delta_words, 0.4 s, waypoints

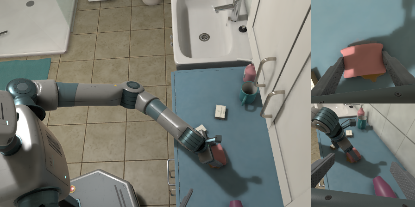R 79 1042 215, 38 51 77, 89 2 -45, 128. L 144 1291 470, 43 90 8, 19 0 -98, 84. Camera 2156, -8 86 50, 100 9 0

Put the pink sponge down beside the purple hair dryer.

R right 0 tipaway 0 L left 66 down 2 near 17 tipleft 1 close 1
